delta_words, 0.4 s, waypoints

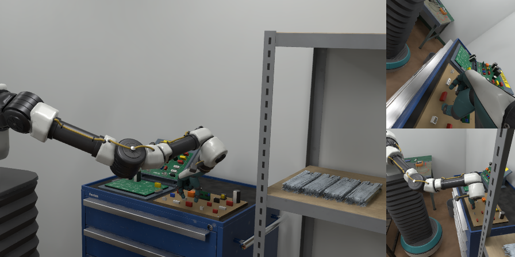R 1 554 1679, 7 98 16, -82 -4 57, 25, tips 15 19 124, 15 74 125, 6 44 74, -10 40 66, -22 39 60. Base. Camera 590, 0 18 98, 100 -3 0

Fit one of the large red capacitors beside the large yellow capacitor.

R left 1 down 6 tipaway 0 close 5t500505500i500496500m500500500r500500500l500500500 B500500500
